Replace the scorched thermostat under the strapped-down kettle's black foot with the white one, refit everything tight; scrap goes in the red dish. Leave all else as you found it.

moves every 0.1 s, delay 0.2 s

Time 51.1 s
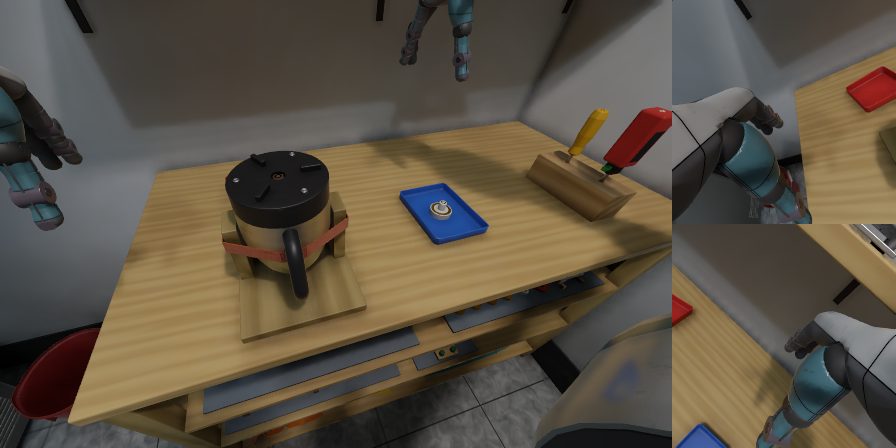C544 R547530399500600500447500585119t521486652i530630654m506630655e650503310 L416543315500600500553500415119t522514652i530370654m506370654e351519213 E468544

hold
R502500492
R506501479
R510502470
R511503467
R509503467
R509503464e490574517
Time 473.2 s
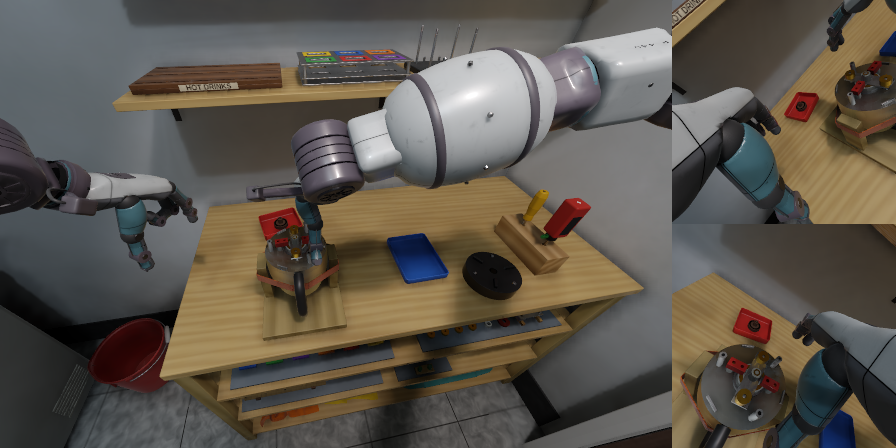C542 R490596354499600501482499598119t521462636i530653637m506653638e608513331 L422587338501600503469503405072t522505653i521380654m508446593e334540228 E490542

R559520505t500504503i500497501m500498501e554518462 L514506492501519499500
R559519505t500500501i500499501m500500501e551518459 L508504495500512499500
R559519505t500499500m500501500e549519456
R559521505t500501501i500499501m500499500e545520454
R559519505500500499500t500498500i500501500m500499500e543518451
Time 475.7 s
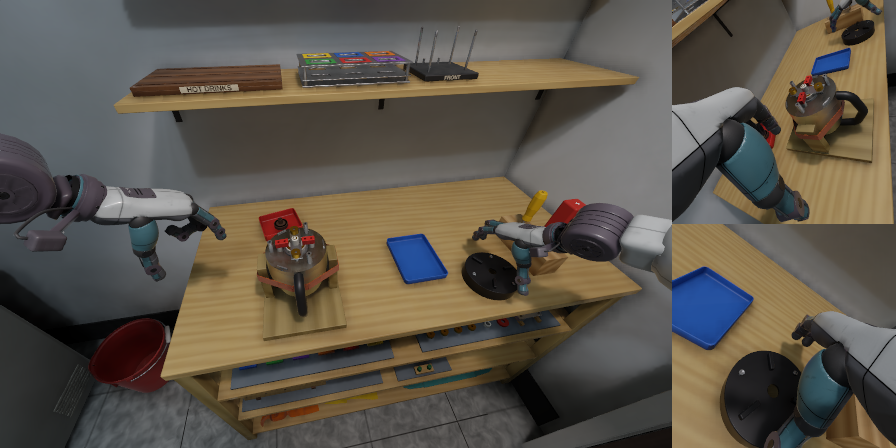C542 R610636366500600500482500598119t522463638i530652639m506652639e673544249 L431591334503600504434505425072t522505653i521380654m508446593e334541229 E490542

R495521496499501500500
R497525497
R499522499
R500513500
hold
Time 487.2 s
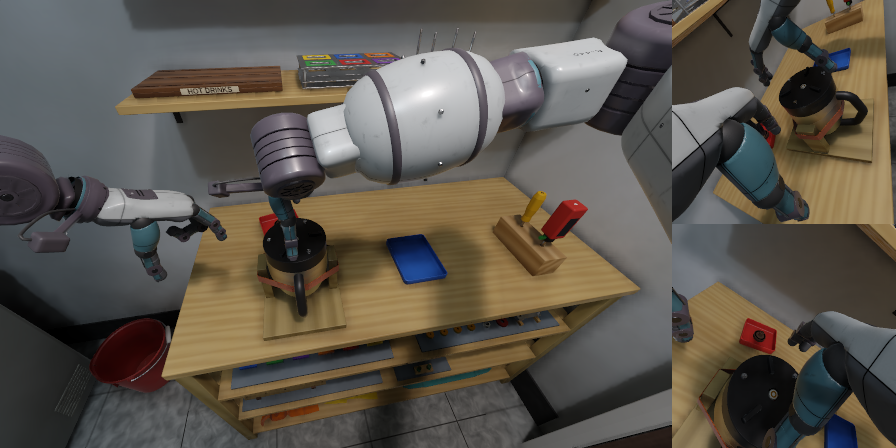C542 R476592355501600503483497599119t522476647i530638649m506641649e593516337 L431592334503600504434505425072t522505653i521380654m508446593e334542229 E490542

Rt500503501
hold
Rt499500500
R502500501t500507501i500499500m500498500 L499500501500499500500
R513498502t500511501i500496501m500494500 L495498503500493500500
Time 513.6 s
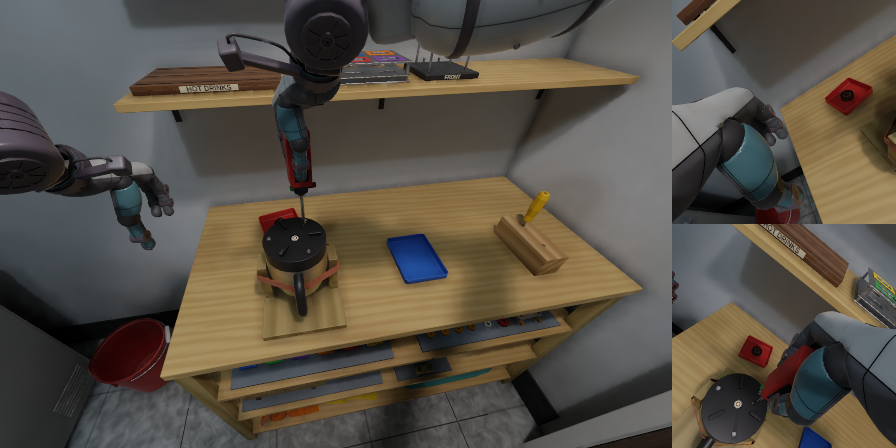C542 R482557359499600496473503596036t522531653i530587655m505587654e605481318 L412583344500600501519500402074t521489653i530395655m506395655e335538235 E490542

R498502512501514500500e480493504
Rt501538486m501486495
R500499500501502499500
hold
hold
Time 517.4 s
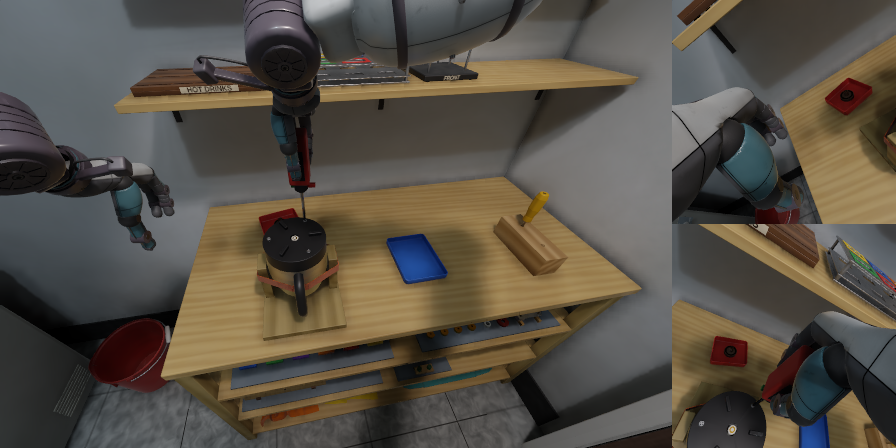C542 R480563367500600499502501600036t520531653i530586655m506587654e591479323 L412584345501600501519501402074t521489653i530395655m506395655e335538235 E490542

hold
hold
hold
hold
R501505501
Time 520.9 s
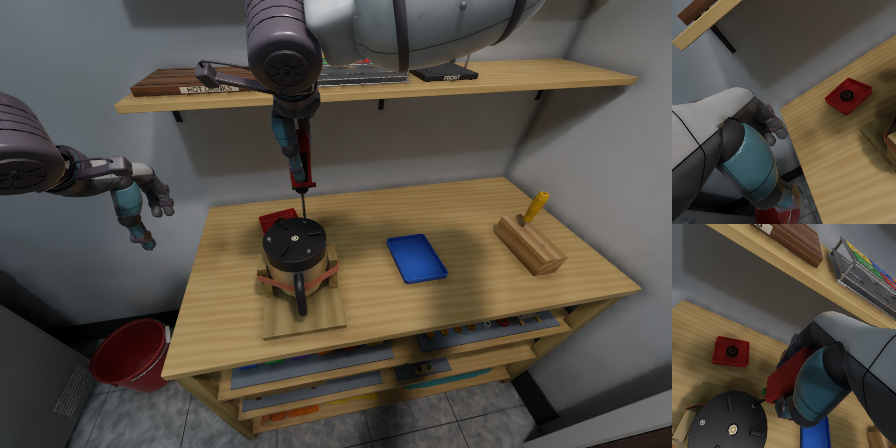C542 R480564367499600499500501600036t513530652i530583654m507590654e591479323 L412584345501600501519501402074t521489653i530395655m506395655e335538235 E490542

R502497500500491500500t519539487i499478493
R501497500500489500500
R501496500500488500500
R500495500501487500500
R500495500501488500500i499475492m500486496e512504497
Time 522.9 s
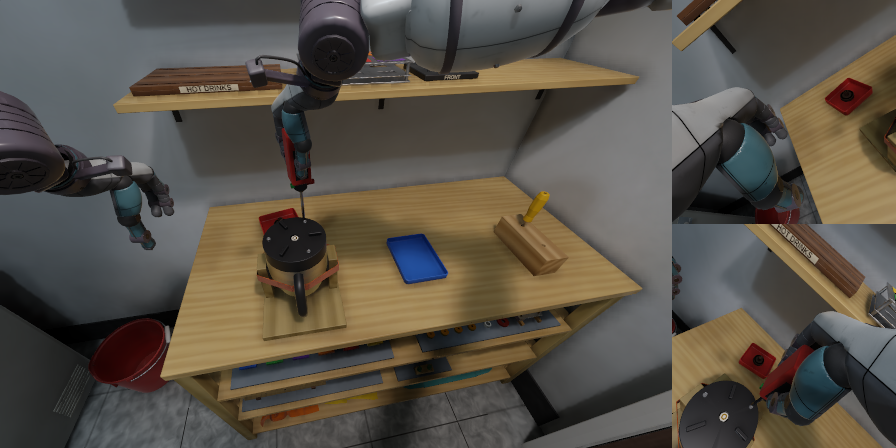C542 R481562367500600499452501588035t525530653i529586655m505585654e606486321 L412584344501600501519501402074t521489653i530395655m506395655e335538235 E490542

Rt501538486m501487495
hold
R498494499500502499500
R496485497500505499500
R490482492500513500500e482480497
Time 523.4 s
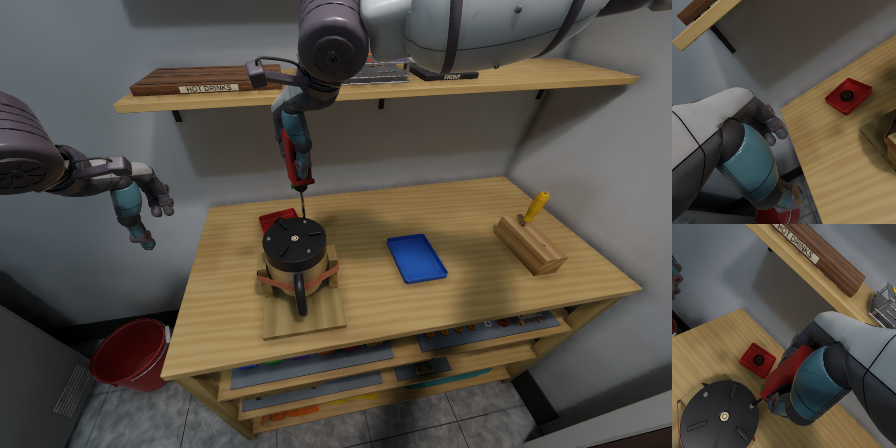C542 R481562367500600499452501588035t524530653i529586655m506586654e606486321 L412584344501600501519501402074t521489653i530395655m506395655e335538235 E490542

R483489486500523500500t500538486e465473500
R476497481500531499500e447469503
R472499479501535499500e437469503
R472500479500536499500e436483508
R474499480500535499500e439495511
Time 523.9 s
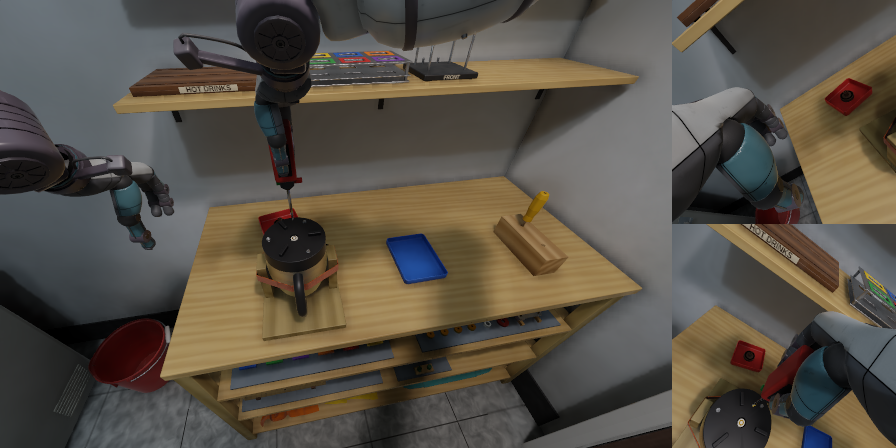C542 R473557361500600499487501599036t521531653i529586655m506587654e592476321 L412583345500600501519501402074t521489653i530395655m506395655e335538235 E490542

R479501483500530499500
R484503487500522499500
R491502492500514499500
R496500496
hold
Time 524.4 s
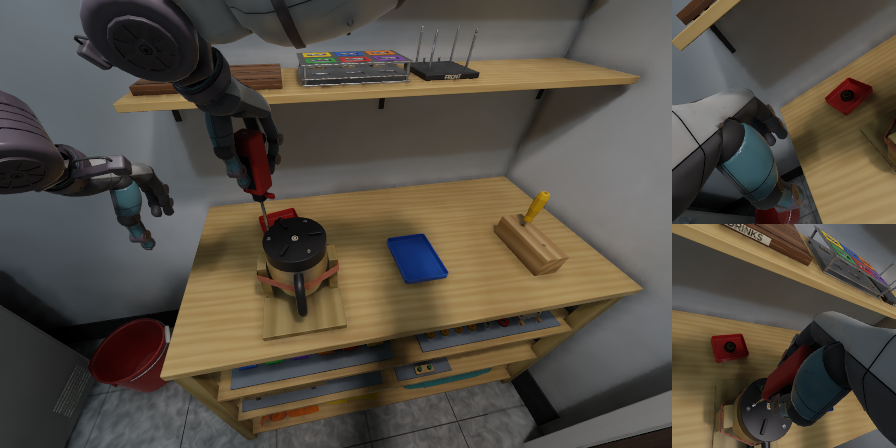C542 R462558352499600499537501593036t521531653i529586655m506587654e565471324 L412583344501600501519500402074t521489653i530395655m506395655e335538235 E490542

hold
hold
hold
R501502500501500500500
R501505500
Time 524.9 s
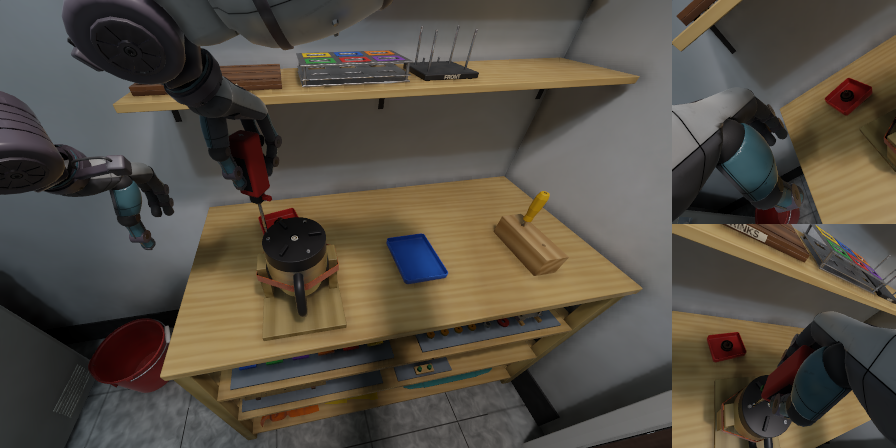C542 R462558352500600499540501592036t521531653i529586655m506587654e561471324 L412583344501600501519501402074t521489653i530395655m506395655e335538235 E490542

R501506500501501501500
R501504500
R501503500
R500503499
R500504499
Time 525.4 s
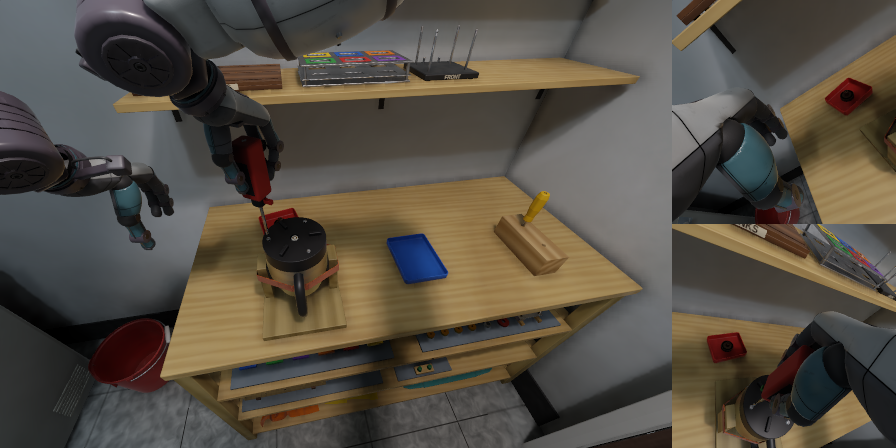C542 R462560352499600500541500591036t521531653i529586655m506587654e561472325 L412583344501600501519501402074t521489653i530395655m506395655e335538235 E490542

R500505499
R500504500
hold
hold
R500503500
hold
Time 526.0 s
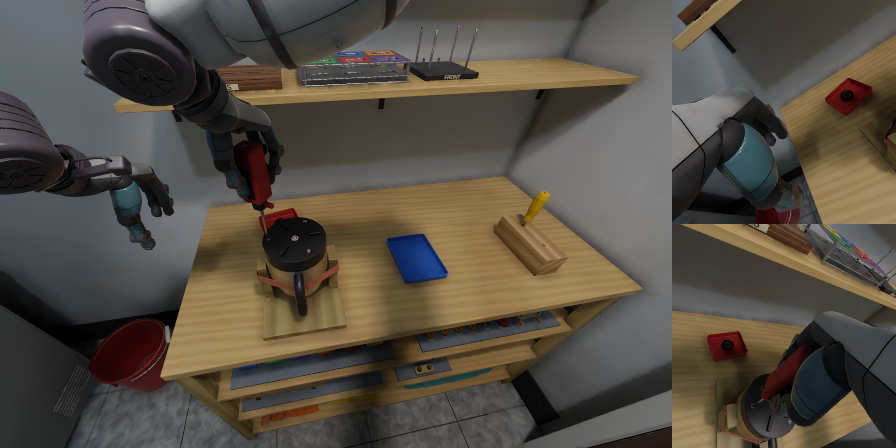C542 R462562352499600500541500591036t521531653i529586655m506587654e561473326 L412583344501600501519501402074t521489653i530395655m506395655e335538235 E490542

R500504500
hold
hold
R500505500
hold
R500505500
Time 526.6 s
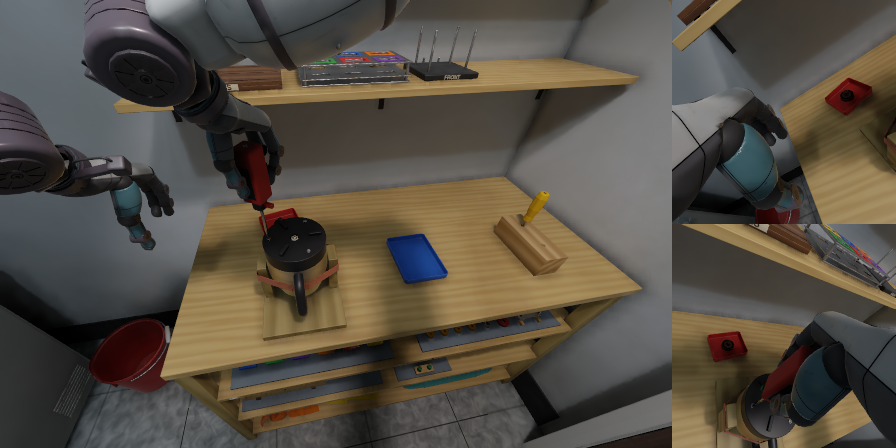C542 R462562352499600500541500591036t520530653i529586655m506587654e561473326 L412583345501600501519501402074t521489653i530395655m506395655e335538235 E490542

hold
hold
R500506501
hold
R501506500
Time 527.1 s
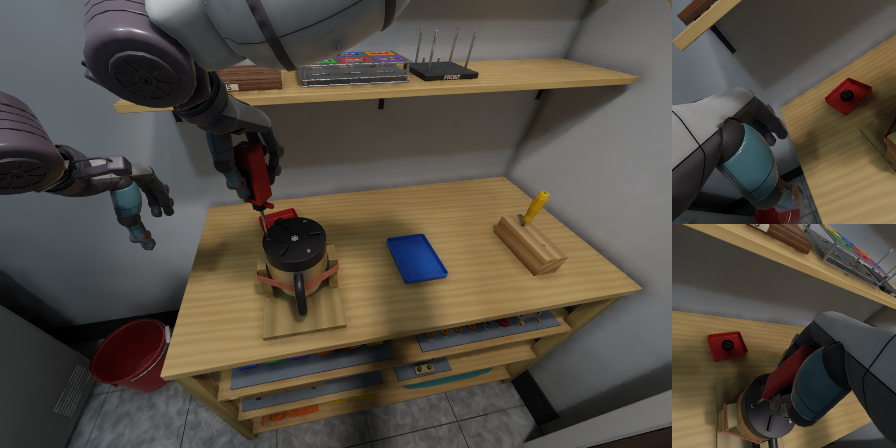C542 R462563352499600501541500591036t520530653i529586655m506587654e561473326 L412583344501600501519501402074t521489653i530395655m506395655e335538235 E490542

hold
hold
hold
R500506501
hold
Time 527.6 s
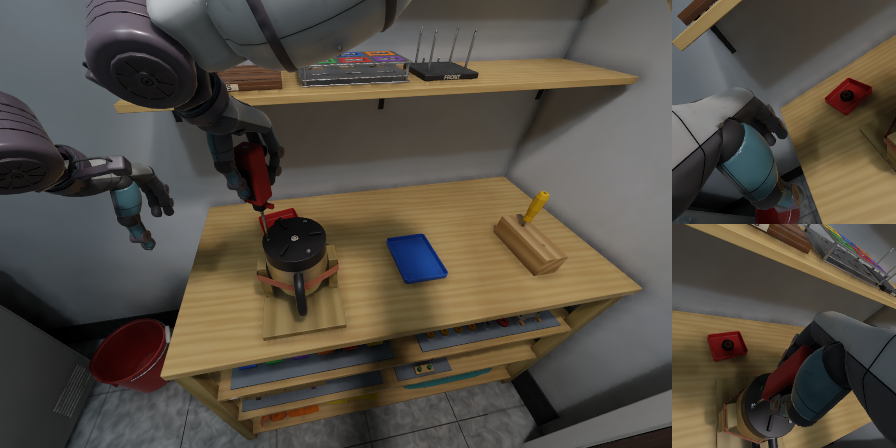C542 R462563352499600501541500591036t520530653i529585655m506587654e561474326 L412583345501600501519501402074t521489653i530395655m506395655e335538235 E490542

hold
R500506500t504538487
hold
hold
R500506501
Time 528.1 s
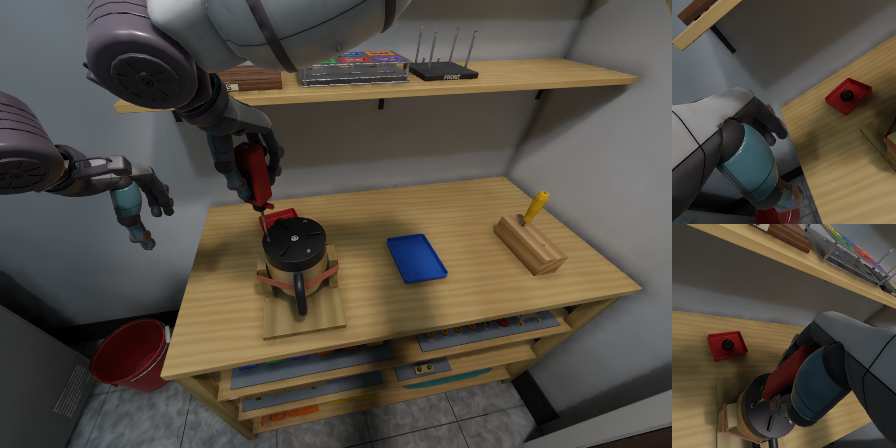C542 R462563352499600501541500591036t520530653i529585655m506587654e561474326 L412583345501600501519501402074t521489653i530395655m506395655e335538235 E490542

R500507501
hold
hold
hold
R501506500500500499500t508538487i500475492
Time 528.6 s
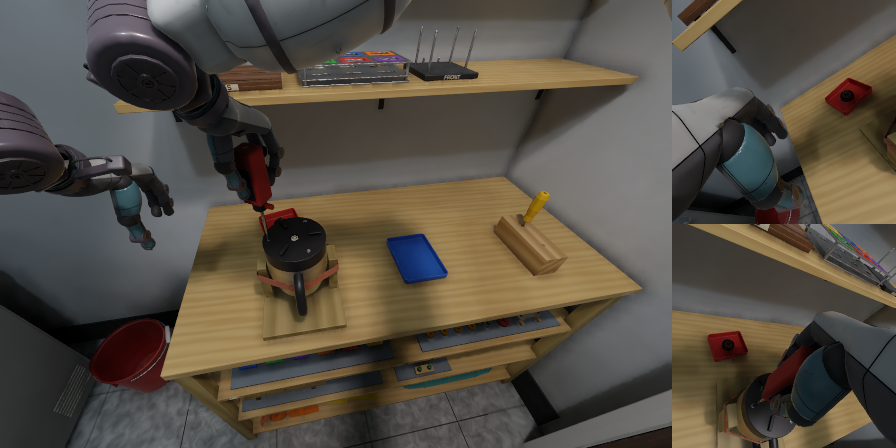C542 R462563352499600501541500591036t519530653i529585655m506587654e561474326 L412583345501600501519501402074t521489653i530395655m506395655e335538235 E490542

Re496500500
hold
Rt512538487i499477492m500483495
Rt514538487
Rt517538488
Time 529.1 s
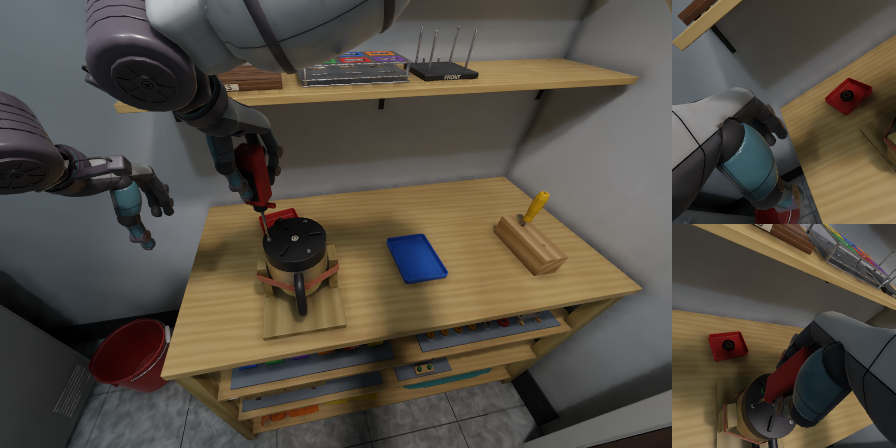C542 R462563352499600501539499592036t514530652i531583654m507589654e561473326 L412583345501600501519501402074t521489653i530395655m506395655e335538235 E490542

hold
R502507501t519539488
hold
Rt520539487i498479493
hold
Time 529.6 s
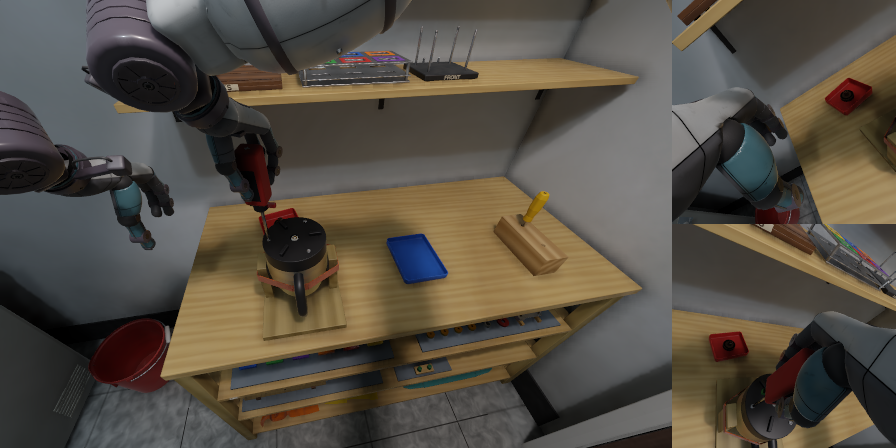C542 R462563352499600501539499592036t512530652i531582654m508589654e561473326 L412583345501600501519501402074t521489653i530395655m506395655e335538235 E490542

Rt521540487m498482495
hold
R501504501500500500500t522540486
R501501501500496500500
R500499501500493500500
R500498500500490500500t521541486m499484495e510500499
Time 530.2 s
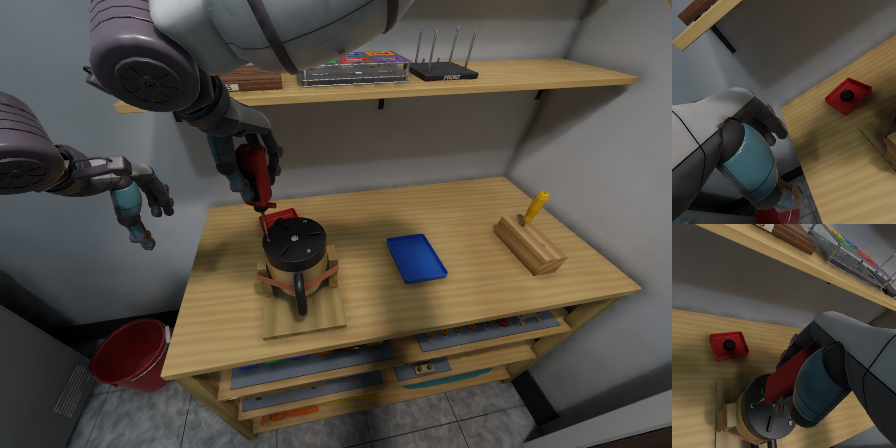C542 R462563352499600501537500593036t514530652i531583654m507589654e562474326 L412583345501600501519501402074t521489653i530395655m506395655e335538235 E490542

R500498500500489500500
R499497500500488500500
R499496500500488500500t516542485i498476492m500487495
R499496501500489501500e514500498
R500496501501490501500t511540485
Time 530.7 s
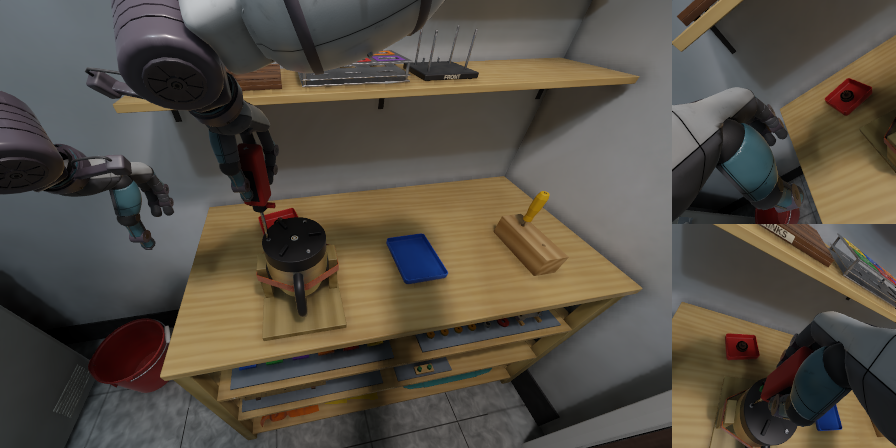C542 R462563351500600500516500599036t523529653i530585655m505586654e568475326 L412583344501600501519501402074t521489653i530395655m506395655e335538235 E490542

R500496500501490500500
R500495499500490500500t507540485
R500495499500491501500t504539486i501473491m501490496
R500495500500494501500
Rt500538486m501492497
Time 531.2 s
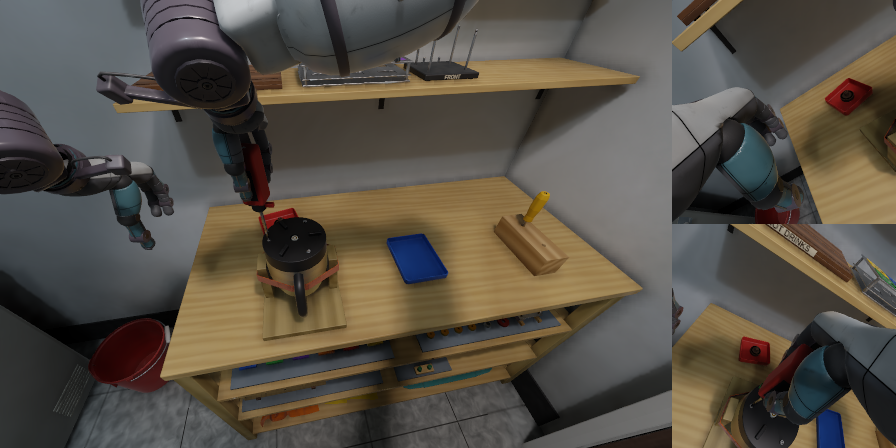C542 R462563351500600500495500600034t530530653i528586655m505583654e575477326 L412583344501600501519501402074t521489653i530395655m506395655e335538235 E490542

hold
Rt498538486
hold
hold
R504490500500496500500t499538486m501490496 L514495503500501495500
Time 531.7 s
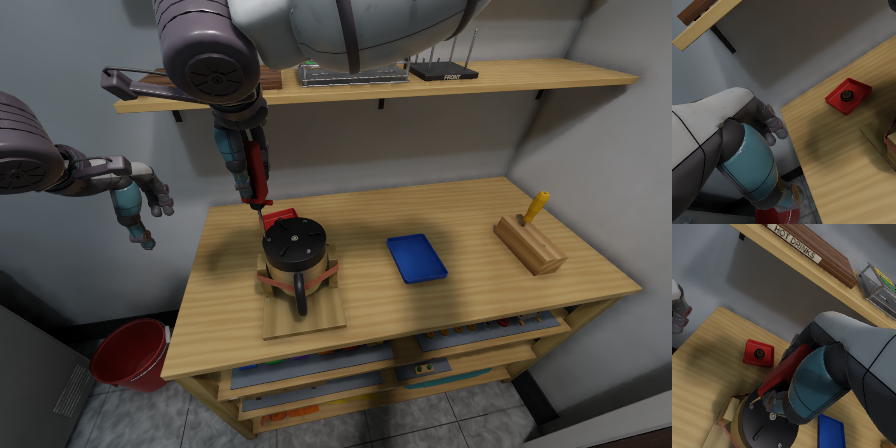C542 R462562351499600500490500599034t530530653i529587655m505584654e578477326 L412583344501600501519501402074t521489653i530395655m506395655e335538235 E490542

R508481502500490500500 L528489507501501489500
R518483506500480501500t498538487e542507492 L542484511502502484500
R528493510500471501500e557520492 L551482514503502481500
R533499512500465501500e565530491 L556481516503502479500
R534500513500463501500e561535491 L555481516502502479500e507502524
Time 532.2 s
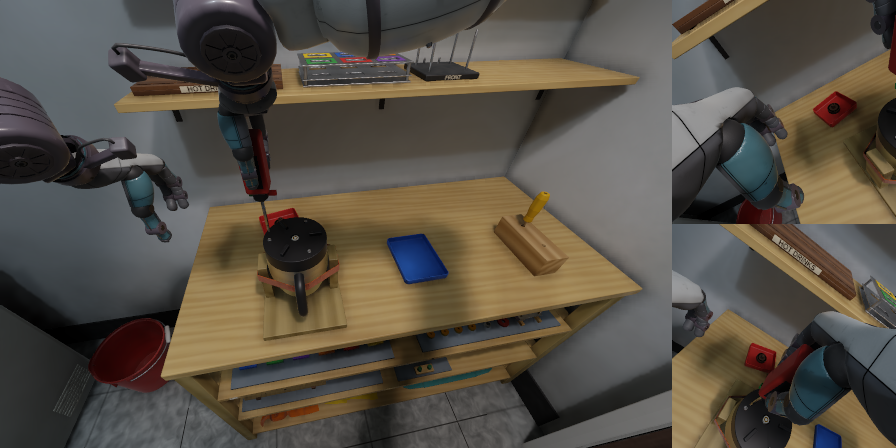C542 R465557353499600500475500597035t527531653i529587655m506585654e587478324 L422580347514599502517500401074t521489653i530395655m506395655e337538239 E490542

R531499512499465501500e553535490 L551482515502502480500e508503522
R528498510499467501500e543533491 L548482513503501480500e509505522
R526499509500468500500t500539486m500488495 L547484512503501480500e510509522
R527499510500468501500e529545499 L546485513503501481500e511511523
R528498511499467501500e522554503 L548484514503502481500e512513524
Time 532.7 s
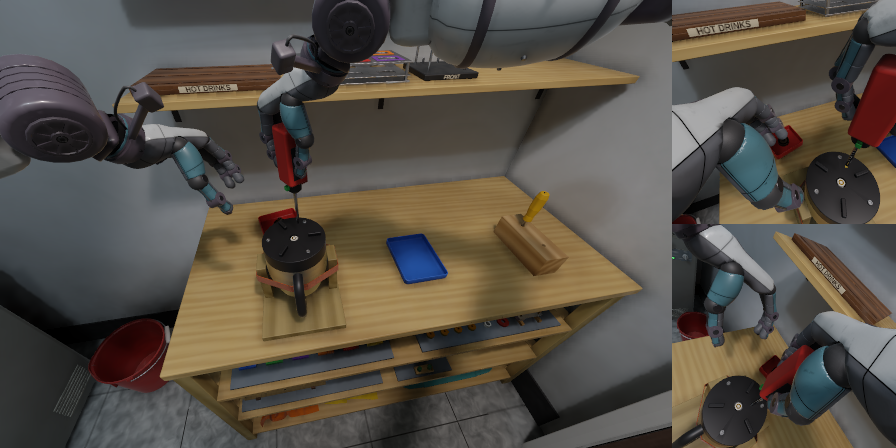C542 R481556358499600499424500564035t525530653i529586655m506586654e614494320 L451569355547588505513498401074t521489653i530395655m506395655e340539252 E490542

R531501512498466500500e515549505 L551486515503502480500e515516527
R529499511499467500500e507539506 L551485515503502480500e515518527
R523499508499472500500e502528506 L541487511502501483500e514516523
R516500505499479500500e498516505 L528491507501500488500
R507497502499489500500e498507503 L514494503501500493500
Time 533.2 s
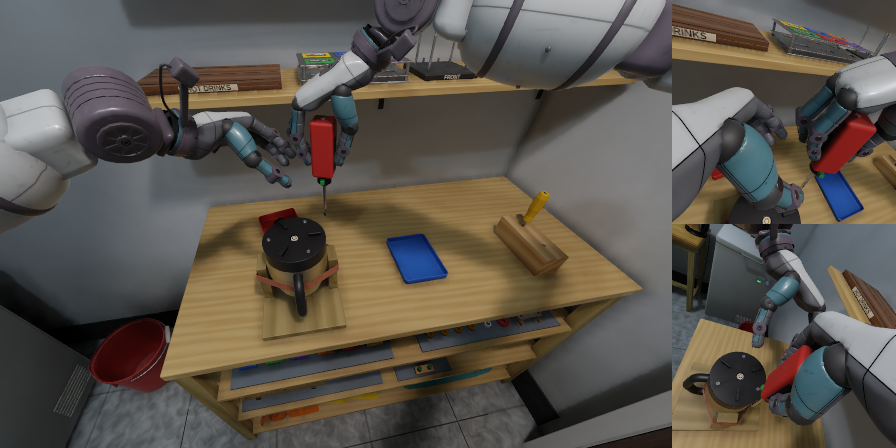C542 R495556364500600500401500511036t522530653i529586655m505587654e624516320 L478560363574567507510499400074t521489653i530395655m506395655e347546265 E490542

Re498503502
hold
hold
hold
R501500500
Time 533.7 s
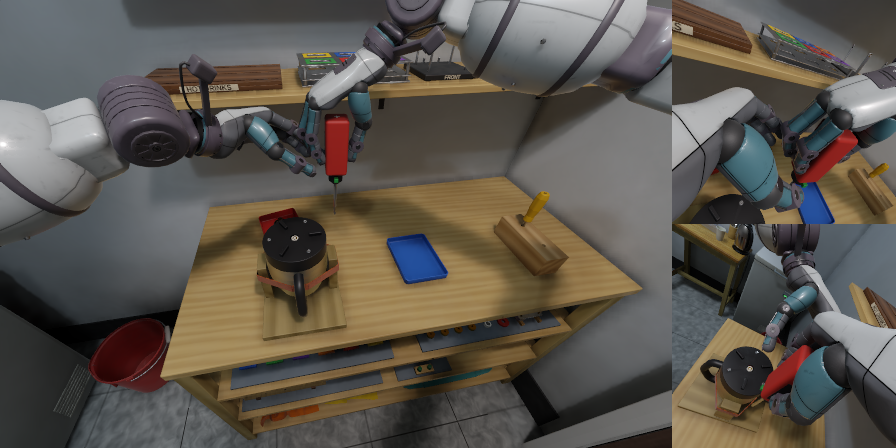C542 R500555365499600499400499492036t522530653i529586655m505587654e624521322 L486557365581558507509499400074t521489653i530395655m506395655e351549270 E490542

R501499501
L500500500
R500499500t501538486m501486495
hold
hold
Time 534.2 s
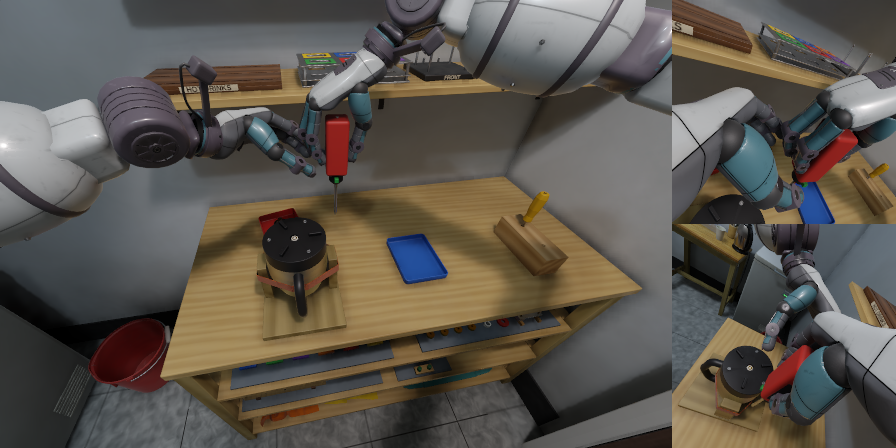C542 R500556366500600498400500492036t522530653i529586655m505587654e624521322 L486558365581558507509499400074t521489653i530395655m506395655e350549270 E490542

L501501500
L508507502501500500500
L516515504
L524522505
L528524505
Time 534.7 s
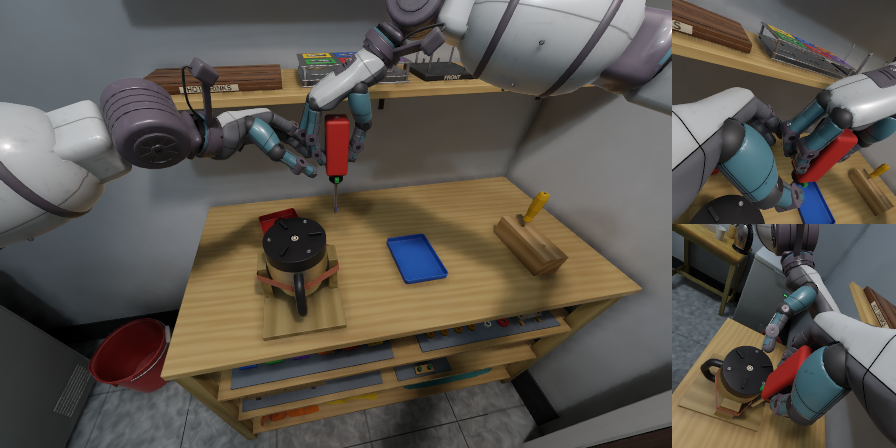C542 R500556366500600499400500492036t521531653i530586655m506587654e624521322 L487559365581558507509500400074t521489653i530395655m506395655e351550271 E490542

L526521504
L520515501
L510507496
L504502491e499501499
L500499490e497499497
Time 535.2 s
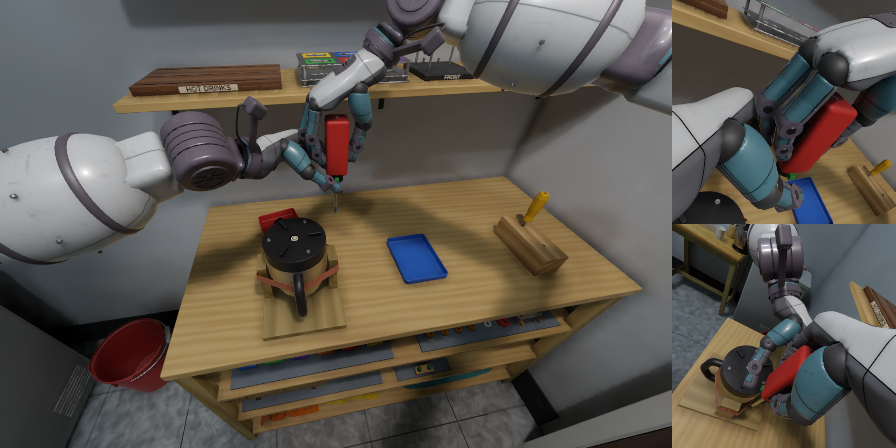C542 R500556366500600498400500492036t521531653i530586655m506587654e624521322 L499569368581558507509500400074t521489653i530395655m506395655e358559279 E490542

L500499491e497500497
L501500490e498501497
L502500491e498501497
L502500500e500500501
L499498509e502498504
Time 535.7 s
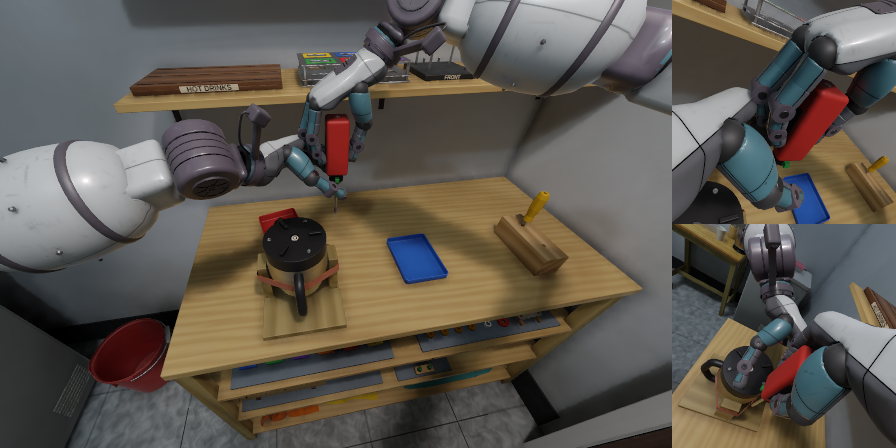C542 R500556365499600499400499492036t521530653i530586655m506587654e624521322 L500569363582557507509500400074t521489653i530395655m506395655e358559278 E490542

L489492510i500501500e496492497
L477483505e487485487
L466475499e480480478
L464475497e480480476
L476482498e487486483
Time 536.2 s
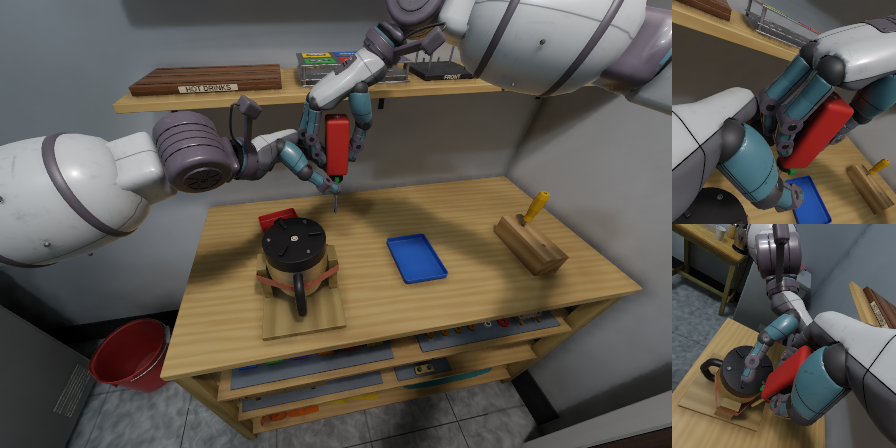C542 R500556366499600499400499492036t520530653i530586655m506587654e624521322 L495566365582557507509500400074t521489653i530395655m506395655e356556276 E490542

L491493500e495495493
L500501501500500500500e499500499
hold
hold
Rt504538486i500474491
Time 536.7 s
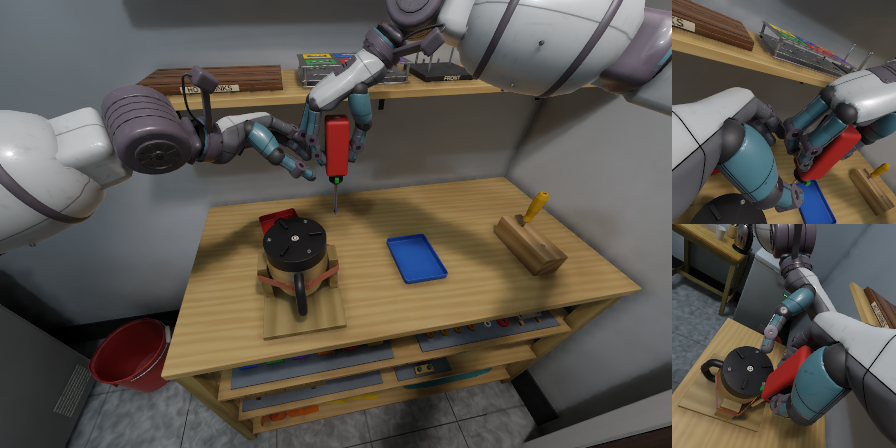C542 R500556366500600499400500492036t520530653i530586655m506587654e624521322 L486560365582557508509500400074t521489653i530395655m506395655e350551270 E490542

hold
L500500498
L499500498
hold
hold
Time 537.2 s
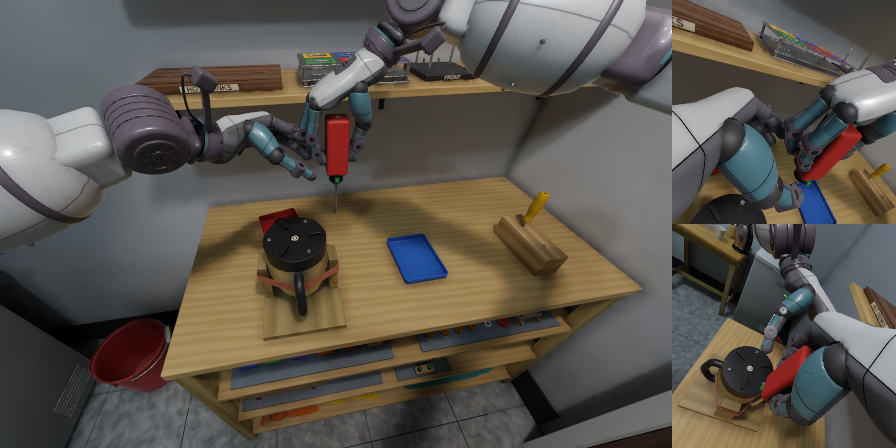C542 R500556366500600499400500492036t521530653i530585655m506587654e624521322 L486559365581557508509500400074t521489653i530395655m506395655e350551270 E490542

hold
L509505502
L518512504
L526518506
L529520506
